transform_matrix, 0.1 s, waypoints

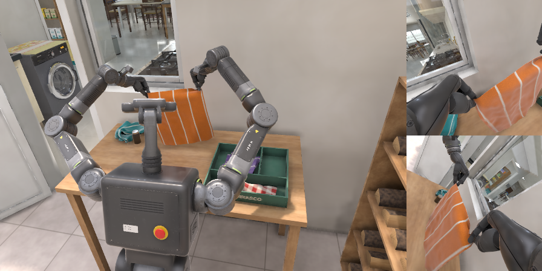R 614 -51 1106, 21 8 -97, 54 82 18, 0, tips 8 52 119, 19 37 119, 7 45 63, -10 43 56, -22 42 51. L 616 202 1060, 8 -45 -89, -98 13 -16, 0, tips 7 -49 122, 18 -47 124, 7 -46 64, -10 -43 56, -22 -42 51. Base. Camera -551 -347 1605, 82 21 -53, 20 -98 -6
right matrix: -0.814 0.542 0.210 0.614 0.566 0.820 0.081 -0.051 -0.129 0.185 -0.974 1.106; gripper: 0.000; thumb: 0.008 0.052 0.119; index: 0.019 0.037 0.119; middle: 0.007 0.045 0.063; ring: -0.010 0.043 0.056; little: -0.022 0.042 0.051
left matrix: -0.191 -0.978 0.085 0.616 -0.884 0.134 -0.448 0.202 0.427 -0.160 -0.890 1.060; gripper: 0.000; thumb: 0.007 -0.049 0.122; index: 0.018 -0.047 0.124; middle: 0.007 -0.046 0.064; ring: -0.010 -0.043 0.056; little: -0.022 -0.042 0.051
base: 0.000 0.000 0.000

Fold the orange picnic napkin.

right matrix: -0.830 0.516 0.211 0.616 0.541 0.837 0.081 -0.048 -0.134 0.181 -0.974 1.101; thumb: 0.017 0.057 0.118; index: 0.020 0.035 0.117; middle: 0.006 0.045 0.063; ring: -0.010 0.043 0.055; little: -0.021 0.042 0.051
left matrix: -0.225 -0.972 0.069 0.618 -0.890 0.176 -0.420 0.206 0.396 -0.156 -0.905 1.068; thumb: 0.016 -0.059 0.119; index: 0.020 -0.035 0.119; middle: 0.006 -0.045 0.063; little: -0.021 -0.041 0.052
base: -0.001 0.000 0.000
